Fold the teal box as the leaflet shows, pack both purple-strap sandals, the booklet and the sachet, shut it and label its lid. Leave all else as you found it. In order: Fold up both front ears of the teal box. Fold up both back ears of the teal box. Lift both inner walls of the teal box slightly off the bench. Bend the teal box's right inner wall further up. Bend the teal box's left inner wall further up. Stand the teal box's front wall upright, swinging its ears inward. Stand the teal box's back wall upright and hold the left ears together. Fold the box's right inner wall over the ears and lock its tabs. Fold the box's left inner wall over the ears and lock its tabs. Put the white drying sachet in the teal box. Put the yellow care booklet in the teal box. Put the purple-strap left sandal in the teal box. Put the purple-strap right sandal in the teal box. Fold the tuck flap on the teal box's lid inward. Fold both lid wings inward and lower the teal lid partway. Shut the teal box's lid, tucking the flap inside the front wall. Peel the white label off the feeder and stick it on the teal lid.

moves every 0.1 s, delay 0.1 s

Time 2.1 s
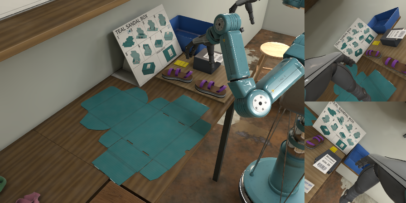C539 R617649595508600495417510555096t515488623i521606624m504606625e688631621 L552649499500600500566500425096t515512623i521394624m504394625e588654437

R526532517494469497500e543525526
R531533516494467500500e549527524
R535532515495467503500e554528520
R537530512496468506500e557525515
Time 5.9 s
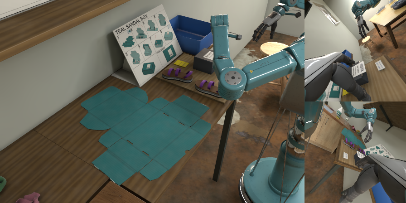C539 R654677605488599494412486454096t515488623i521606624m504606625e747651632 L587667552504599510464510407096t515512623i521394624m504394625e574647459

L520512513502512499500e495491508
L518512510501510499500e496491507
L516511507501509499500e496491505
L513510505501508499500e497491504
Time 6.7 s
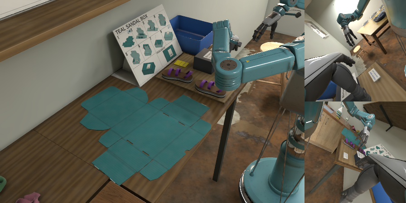C539 R654677605488599494412486454096t515488623i521606624m504606625e747651632 L599676558508599511443514419096t515512623i521394624m504394625e571641464

L503503501500501500500e499496501
L502502500500501500500
hold
hold
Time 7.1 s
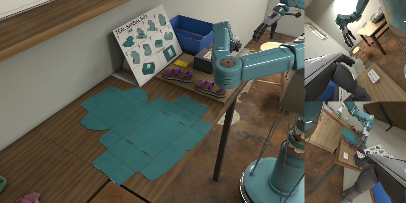C539 R654677605488599494412486454096t515488623i521606624m504606625e747651632 L600677558508599511442514420096t515512623i521394624m504394625e571640464

hold
B500502500
B499508501
B498515502
B497522502
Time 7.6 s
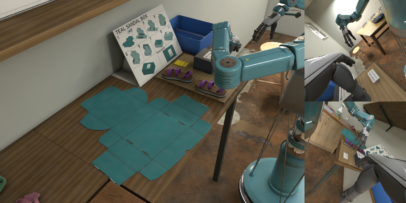C539 R652677604488599493413486453096t515488623i521606624m504606625e745651630 L598677557508599511442514419096t515512623i521394624m504394625e569640462

B496528503
B494535504
B494541504
B493546505
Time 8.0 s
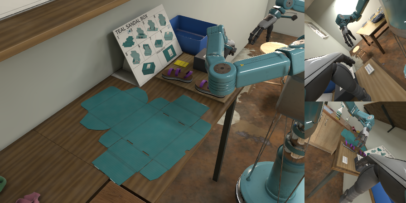C539 R642677593488599493413486453096t515488623i521606624m504606625e734651619 L589677545508599511443514419096t515512623i521394624m504394625e560640449

B492551506
B492555506
B491559506
B490563507
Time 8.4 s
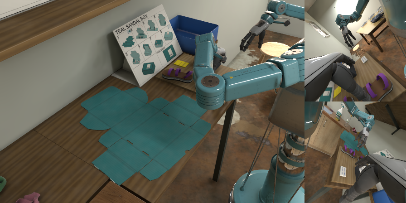C539 R626677574488599493414486451096t515488623i521606624m504606625e716651601 L574677525508599512445514418096t515512623i521394624m504394625e545640428

B490566507
B490568507
B490570508
B489570508
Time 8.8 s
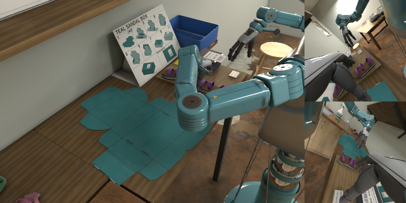C539 R605677549488599493415486449096t515488623i521606624m504606625e695651578 L554677499508599512446514417096t515512623i521394624m504394625e528640401

B489570507
B490570507
B490569508
B490566508
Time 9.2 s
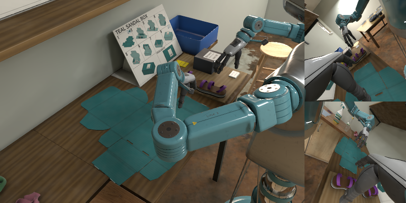C539 R584677523488599493416486447096t515488623i521606624m504606625e673651554 L534677472507599512448514415096t515512623i521394624m504394625e510640373

B490563507
B491561506
B492557506
B492552506
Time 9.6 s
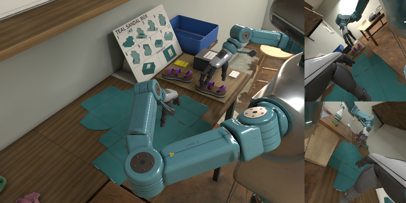C539 R566677499489599492417486445096t515488623i521606624m504606625e655651532 L517677447507599512450514414096t515512623i521394624m504394625e496640348

B493547505
B494542504
B495536504
B495530503
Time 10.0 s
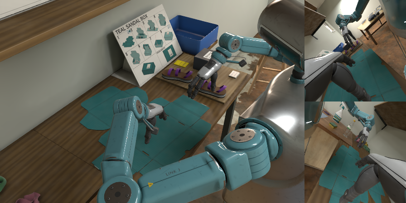C539 R553677481489599492418486444096t515488623i521606624m504606625e642651517 L505677428507599512452514414096t515512623i521394624m504394625e486640330

B496523503
B498516502
B499509501
hold
